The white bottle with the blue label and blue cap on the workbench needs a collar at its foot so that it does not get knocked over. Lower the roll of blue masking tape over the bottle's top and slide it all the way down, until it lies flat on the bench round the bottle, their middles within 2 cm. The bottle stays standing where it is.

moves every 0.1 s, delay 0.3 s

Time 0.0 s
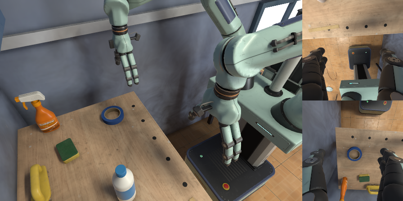C543 R468615421500600500547500412152t500408677i515590678m485590678e548534460 L544618334500600500453500588152t500592677i515409678m485409678e629522337

hold
R503497503 L496500503500501501500t500496500i500504500m500504500
R507493507 L490500508500503503500t500493500i500508500m500508500
R512488512 L480500516499506507500t500490500i500510500m500510500
R517484516 L470500524498508511500t500497501i500502501m500502501
R519482518 L463502530498510513500t500490503i500507502m500507502
R519481518 L459503532498511514500t500501500i500502500m500502500
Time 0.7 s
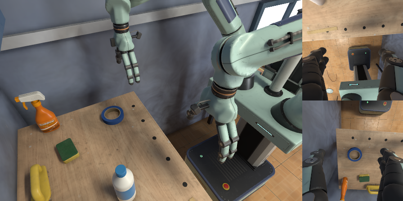C543 R471612424500600500547500412152t500408677i515590678m485590678e550531462 L540618338495600500457498591146t500585677i515417678m485417678e628522337

R519481518 L458504533498511515500t500499499i500502499m500502499
R519481518 L458505533498511515500t500502499i500498499m500498499
R520481518 L458507533498512515500t500491501i500505501m500505501
R519482518 L457508533498512516500t500500499i500500499m500500499
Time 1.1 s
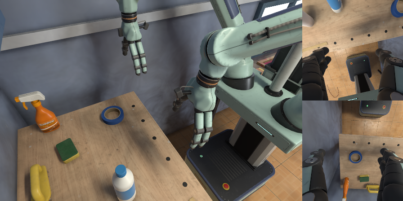C543 R479605431499600500547500412152t500408677i515590678m485590678e559525470 L523619351477597499472495596138t500582678i515421679m485421679e623523341

R517484516 L457509533499512516500t500498500i500501500m500501500
R514487513 L458511532499512515500t500504498i500497499m500497499
R508491508 L458514531498512515500t500502499
L458516531498511516500
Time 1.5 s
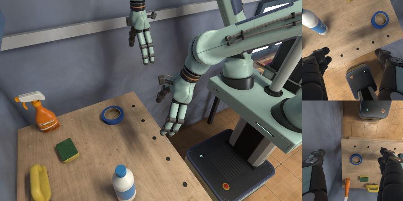C543 R488596440499600500547500412152t500408677i515590678m485590678e567521477 L502623366455589503493493599135t500579677i515422679m485422679e615526346

L459517531498511516500
L460519530498512516500
L460522530499512516500
R501500500 L461525529499512515500
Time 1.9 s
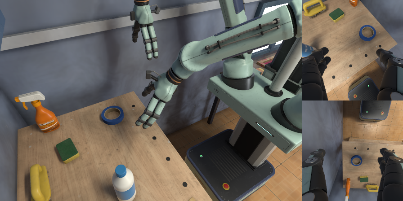C543 R489595441500600500547500412152t500408677i515590678m485590678e569520479 L487629378440580508508496600138t500581677i515420678m485420678e604532352

L462527528498512515500
L463529527498511516500e470530545
L465531525498511515500e470535545
L467532523498510513500
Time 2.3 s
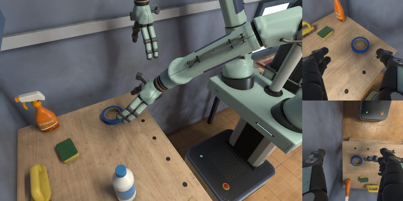C543 R489595441500600500547500412152t500408677i515590678m485590678e569520479 L470638391428567518526502597138t500581677i515420678m485420678e592541362

L473527518499506509500
R500500499 L482521512500502505500
L490511507
L496505502500500501500
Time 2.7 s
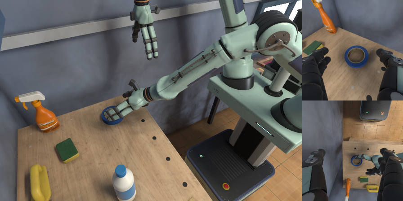C543 R489595441500600500547500412152t500408677i515590678m485590678e569520479 L457651401421554527537509592138t500581677i515420678m485420678e580556376

hold
hold
hold
L496507503t500497500i500502500m500502500
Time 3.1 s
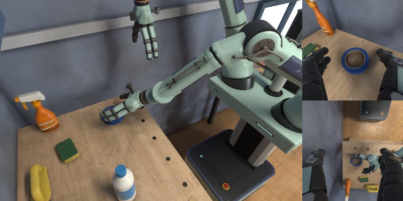C543 R489595441500600500547500412152t500408677i515590678m485590678e569520479 L454653403420553527538510592138t500581677i515420678m485420678e578560378

L491515504t500494500i500504500m500504500
L488525505i500504500m500504500
L488530504t500495500i500505500m500505500e488528510
L493528503t500494500i500507500m500507500
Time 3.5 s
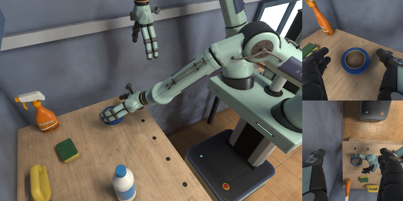C543 R489595441500600500547500412152t500408677i515590678m485590678e569520479 L452656404420553527538509592134t500578677i515422678m485422678e577563378

L497519502t500492500i500510500m500510500
L500509500t500493500i500511500m500511500
L501504499t500493500i500504500m500504500
Lt500496500i500504500m500504500
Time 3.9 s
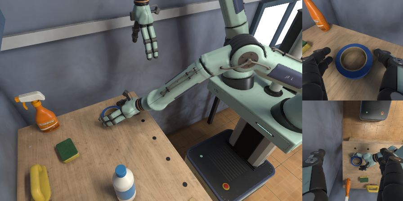C543 R489595441500600500547500412152t500408677i515590678m485590678e569520479 L449667405420553528538509592118t500571677i515430678m485430678e572573381

Lt500500501i500503500m500503500
Lt500493502i500510501m500511501
Lt500484501i500515500m500517500
Lt500482500i500514500
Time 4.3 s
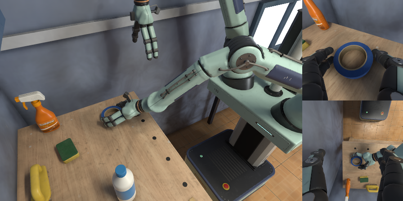C543 R489595441500600500547500412152t500408677i515590678m485590678e569520479 L449668405420553527538509592108t500566677i515436678m485435678e572573381

Lt500479499i500514499m500521499
Lt500482499
Lt500487500i500503500m500519500
Lt500492500i500496500m500517500
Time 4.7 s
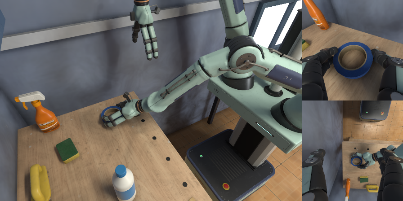C543 R489595441500600500547500412152t500408677i515590678m485590678e569520479 L449668405420553527538510592097t500563677i515452678m485435678e572574381

Lt500495500i500493500m500514500
Lt500497500i500492500m500513501
L500495500t500498500i500493500m500510501
L500488500t500498500i500495500
L500475500i500496500m500508500
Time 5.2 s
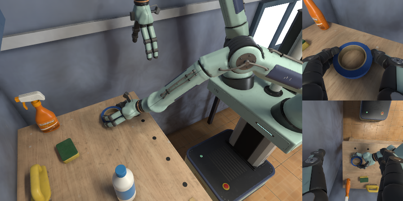C543 R489595441500600500547500412152t500408677i515590678m485590678e569520479 L449668405420553527538509592098t500564677i515451678m485436678e572574381

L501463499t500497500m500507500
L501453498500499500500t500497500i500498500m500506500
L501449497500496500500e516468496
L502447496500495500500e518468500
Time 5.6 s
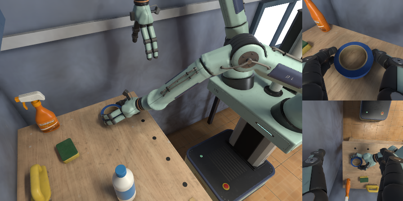C543 R489595441500600500547500412152t500408677i515590678m485590678e569520479 L449661405419553527537510592103t500566676i515445678m485437678e575567379

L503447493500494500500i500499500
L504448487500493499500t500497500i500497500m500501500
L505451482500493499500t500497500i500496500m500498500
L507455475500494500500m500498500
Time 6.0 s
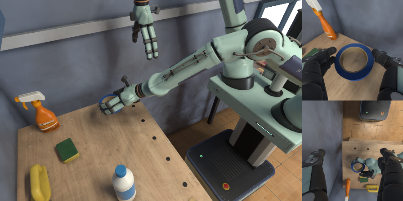C543 R489595441500600500547500412152t500408677i515590678m485590678e569520479 L450637403418552522531510595098t500564676i515444678m485442678e582554377

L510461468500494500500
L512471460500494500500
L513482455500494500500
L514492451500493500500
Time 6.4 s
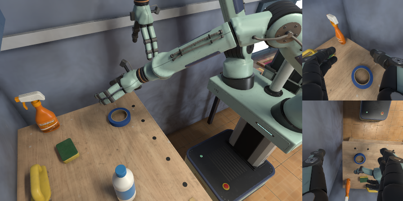C543 R489595441500600500547500412152t500408677i515590678m485590678e569520479 L452620395416552515523509597098t500562676i515441678m485441678e590543371

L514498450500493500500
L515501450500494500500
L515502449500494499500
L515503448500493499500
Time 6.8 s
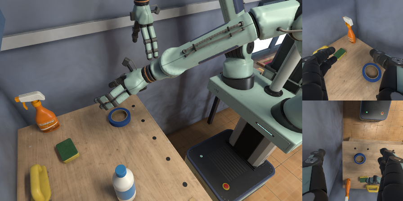C543 R489595441500600500547500412152t500408677i515590678m485590678e569520479 L458613375415552507514509599098t500561676i515441678m485441678e597536365

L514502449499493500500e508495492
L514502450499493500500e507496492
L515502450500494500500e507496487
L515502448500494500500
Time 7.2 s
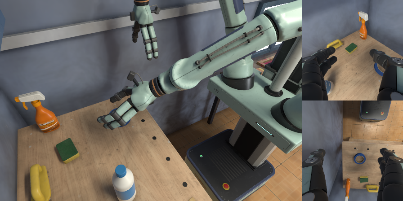C543 R489595441500600500547500412152t500408677i515590678m485590678e569520479 L464614353415553499505509599098t500561676i515441678m485441678e600533359

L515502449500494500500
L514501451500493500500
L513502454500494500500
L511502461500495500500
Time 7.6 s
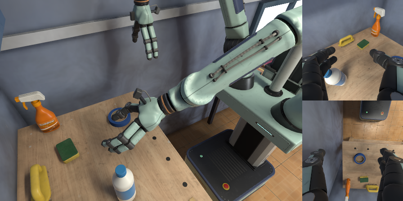C543 R489595441500600500547500412152t500408677i515590678m485590678e569520479 L470615332415553492496510599098t500561676i515441678m485441678e603532352

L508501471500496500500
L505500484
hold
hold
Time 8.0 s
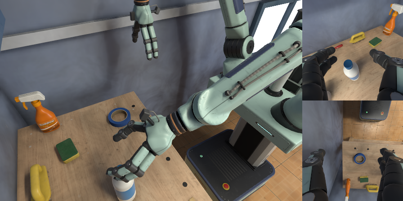C543 R489595441500600500547500412152t500408677i515590678m485590678e569520479 L475616313416552485488509599098t500561676i515441678m485441678e605532346

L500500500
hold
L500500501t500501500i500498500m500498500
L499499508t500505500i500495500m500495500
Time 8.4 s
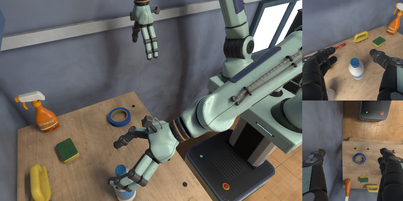C543 R489595441500600500547500412152t500408677i515590678m485590678e569520479 L476616311416552484487509599098t500561676i515441678m485441678e606532345

L497497518500502500500t500508500i500492500m500491500
L495495532500504500500t500511500i500489500m500489500e500496513
L494493543500506500500t500510500i500488500m500488500e501495517
L493494550500507499500t500510500i500488500m500489500e500495519
L492495553500507500500t500509500i500491500m500491500e499497519
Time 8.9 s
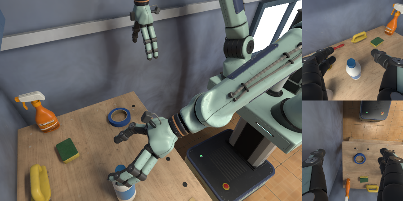C543 R489595441500600500547500412152t500408677i515590678m485590678e569520479 L475615318416552486490509599113t500568677i515433678m485433678e606531348

L492497554500507500500e498498519
L493500554500508500500e497500519
L493502554500508500500e495501519
L492505554500507500500
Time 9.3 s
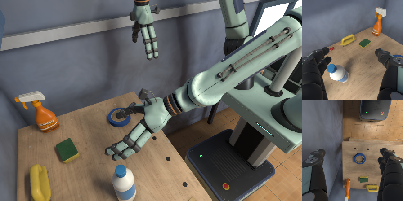C543 R489595441500600500547500412152t500408677i515590678m485590678e569520479 L472613340415553495500510600136t500580677i515421678m485421678e605530356

L492509553500507500500
L492513552500508500500
L493518550500508500500
L493523548500507500500e485513525
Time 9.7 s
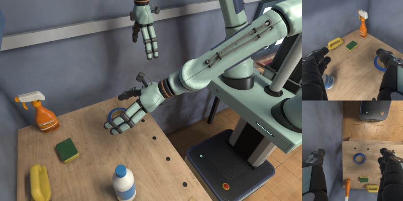C543 R489595441500600500547500412152t500408677i515590678m485590678e569520479 L468615363415553504510510599138t500581677i515420678m485420678e603531365

L494529545500507500500e483517527
L494535541500508500500e481520525
L495541534501507500500e479524522
L496544529501506500500
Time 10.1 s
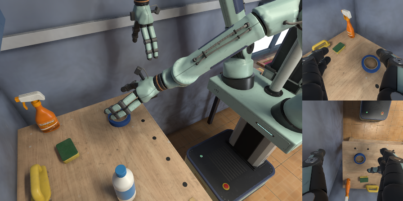C543 R489595441500600500547500412152t500408677i515590678m485590678e569520479 L466624384416553513521510597138t500581677i515420678m485420678e597536375

L497546524
L498545518500502501500
L499536511
L499524505e491517515
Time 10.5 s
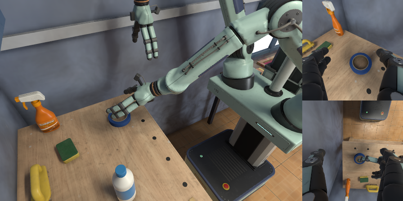C543 R489595441500600500547500412152t500408677i515590678m485590678e569520479 L464642397418553520529509595138t500581677i515420678m485420678e588547384

L500511502e496509509
L501504501
hold
hold
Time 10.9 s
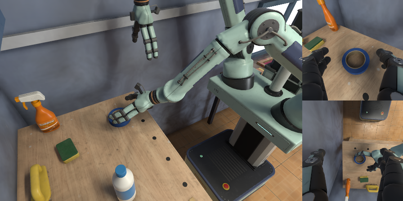C543 R489595441500600500547500412152t500408677i515590678m485590678e569520479 L463654400418553521530509595138t500581677i515420678m485420678e584555391

hold
L495506501t500495500i500503500m500503500
L490515503t500493500i500504500m500504500
L488525504i500504500m500504500
L489530504t500496500i500505500m500505500
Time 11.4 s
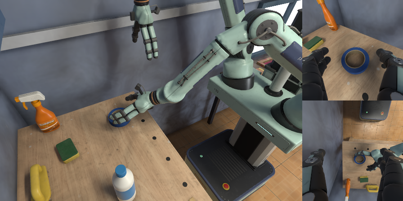C543 R489595441500600500547500412152t500408677i515590678m485590678e569520479 L463654400417553520530510595138t500581677i515421678m485420678e583556391

L493527502t500494500i500507500m500507500
L497520501t500492500i500510500m500510500e493517507
L500510500t500492500i500510500m500510500
Lt500494500i500504500m500504500
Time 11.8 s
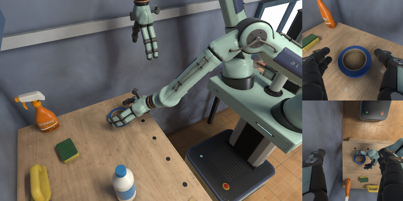C543 R489595441500600500547500412152t500408677i515590678m485590678e569520479 L458664401418553520530510595125t500574677i515426678m485426678e578565392

Li500504500m500504500
Lt500501501m500503500
Lt500493502i500509501m500510501
Lt500484501i500515500m500516500
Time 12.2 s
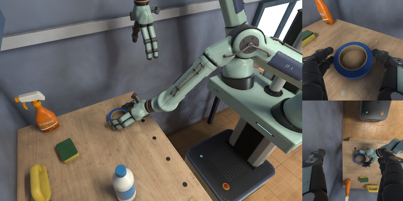C543 R489595441500600500547500412152t500408677i515590678m485590678e569520479 L458668402417553520530510595109t500566677i515435678m485435678e577568393

Lt500482501
L500500500t500479499i500515499m500521500
Lt500482498i500509499m500522499
Lt500487499i500503500m500520500
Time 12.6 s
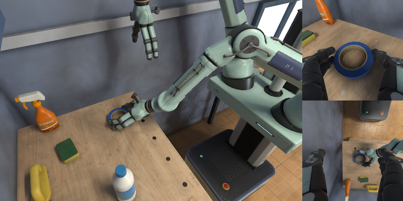C543 R489595441500600500547500412152t500408677i515590678m485590678e569520479 L458668401417553520530509595101t500564678i515446679m485436678e577568393

Lt500492499i500496500m500517500
Lt500495500i500493500m500515500
Lt500497500i500492500m500513500
L500496500t500498500i500493500m500510500
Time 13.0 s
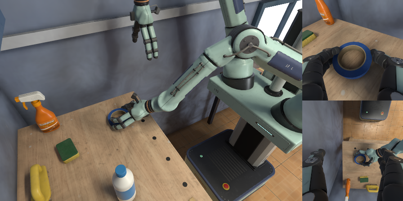C543 R489595441500600500547500412152t500408677i515590678m485590678e569520479 L458668401417553520530510595094t500562677i515456678m485435678e577568393

L500489500t500498500i500494500
L500479500m500508501
L500469500t500497500i500497500m500506501
L500468500
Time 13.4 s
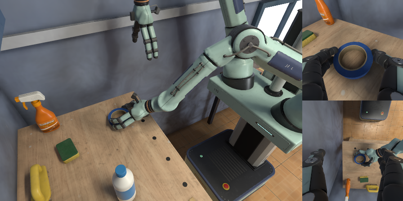C543 R489595441500600500547500412152t500408677i515590678m485590678e569520479 L458667401417553520530510595101t500565676i515447678m485437677e578566393

L500474500t500497500e509483496
L500484500i500499500
L500493500t500497501
Lt500496501i500501500
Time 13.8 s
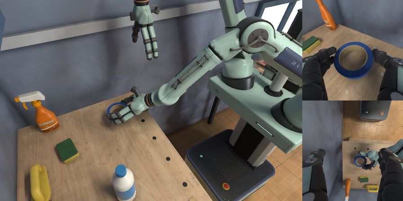C543 R489595441500600500547500412152t500408677i515590678m485590678e569520479 L458655401417553520530510595103t500566676i515444678m485437678e581558390

Lt500495501m500507500
Lt500493500
L500498500i500502500
L500491500i500501500
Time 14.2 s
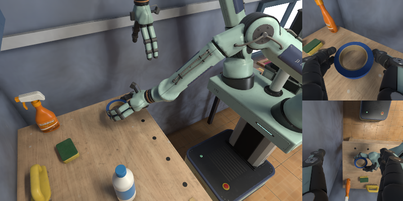C543 R489595441500600500547500412152t500408677i515590678m485590678e569520479 L458653401418553520530510595103t500566676i515444678m485438678e582557390

L500482500t500495500m500508500
L501468499500499500500
L501456498500498499500t500496501i500499500
L502449495500495499500t500496501m500507501
L503448489500493500500t500497501m500506501
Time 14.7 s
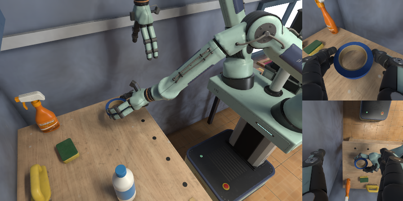C543 R489595441500600500547500412152t500408677i515590678m485590678e569520479 L458648401417553520529510595102t500566676i515445678m485437678e584553387

L504450482500492500500i500499500
L505455473500491500500t500496500
L508465462500491500500t500495500m500506500
L510475455500491500500t500494500i500501500
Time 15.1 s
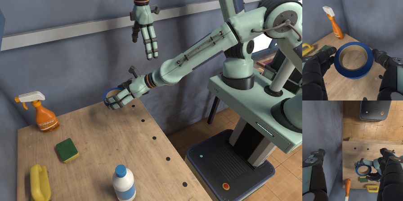C543 R489595441500600500547500412152t500408677i515590678m485590678e569520479 L459627398416553514522509597103t500567677i515445678m485437678e593541383

L510486449499491500500m500507500
L510495448499491500500
L510500447500491500500
L511501448500491500500e503497496
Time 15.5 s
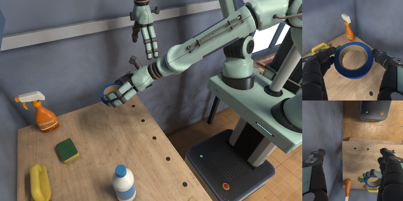C543 R489595441500600500547500412152t500408677i515590678m485590678e569520479 L462614381415553503509509599103t500566676i515444678m485437678e600534379

L511502447500490500500t500496500e502498497
L511502448500491500500e501499495
L510502447500491500500i500499500m500507500
L511502446499491500500m500506500
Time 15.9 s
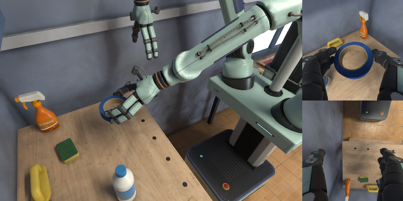C543 R489595441500600500547500412152t500408677i515590678m485590678e569520479 L467614359416553492497510599102t500566676i515445678m485437678e601532376

L511501447499491500500
L511501448500491500500
L510502450500491500500
L509502453500491500500t500496501
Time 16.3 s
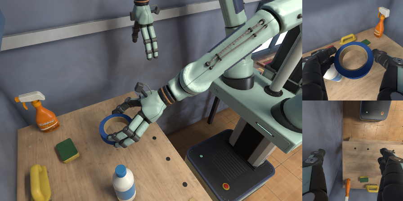C543 R489595441500600500547500412152t500408677i515590678m485590678e569520479 L471615336417553481484510598103t500566676i515444678m485438678e601532371

L507501465500494500500
L505500476500496500500
L502500488
L501500496t500495500
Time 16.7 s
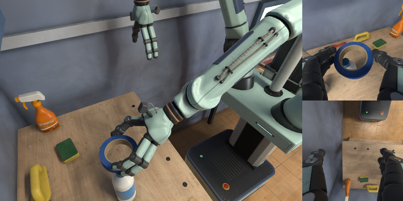C543 R489595441500600500547500412152t500408677i515590678m485590678e569520479 L475616315420553471472510595103t500566676i515444678m485438678e600533365

hold
hold
hold
L500507500
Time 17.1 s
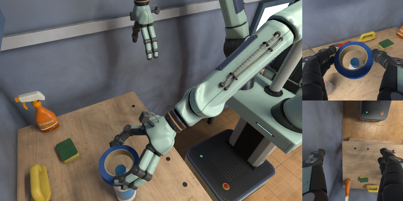C543 R489595441500600500547500412152t500408677i515590678m485590678e569520479 L476616311421553469470510595103t500566677i515444678m485438678e600533364

L499516500
L499526500e484514513
L499533500e480519515
L500536501
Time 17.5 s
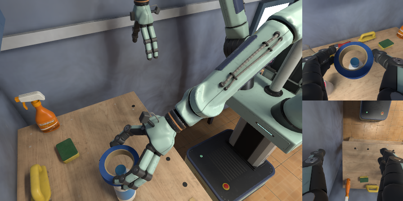C543 R489595441500600500547500412152t500408677i515590678m485590678e569520479 L476618311421553469470510595103t500566676i515444678m485437678e598535365

L500537500t500496500
L501537499
L501537500
L500537500e481525510
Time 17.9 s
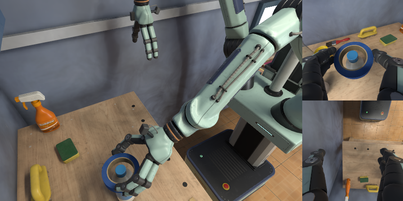C543 R489595441500600500547500412152t500408677i515590678m485590678e569520479 L475631311421553469470510595103t500566676i515444678m485437678e590543370

L500537500
L500537500
L501536500
L501535500e485527507
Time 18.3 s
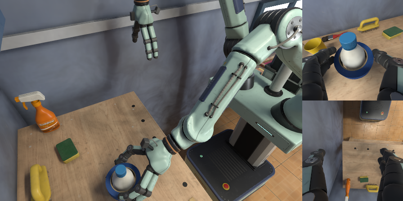C543 R489595441500600500547500412152t500408677i515590678m485590678e569520479 L475647311421553469470510595103t500566676i515444678m485437678e582553373

L501531500
L500524501
L500515500
L501507500
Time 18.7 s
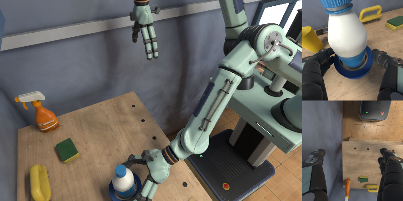C543 R489595441500600500547500412152t500408677i515590678m485590678e569520479 L475663311421553469470510595103t500566676i515444678m485437678e576564375

hold
hold
L500500500
hold
